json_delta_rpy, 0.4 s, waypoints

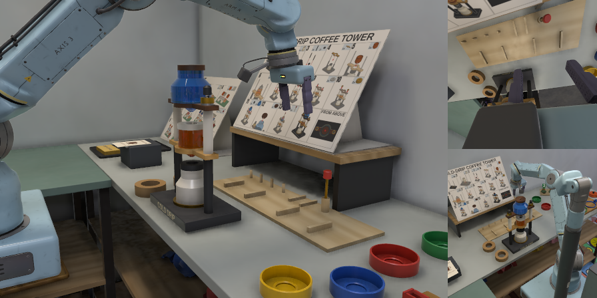R 681 -123 1051, 18 0 -98, -2 -100 0, 65. Camera 115 -840 1146, 48 85 -21, 87 -49 0

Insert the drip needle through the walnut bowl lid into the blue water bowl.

{"arm": {"position": {"x": 63.7, "y": -59.0, "z": -74.4}, "rotation": {"roll": 0.0, "pitch": -6.8, "yaw": 7.2}}}
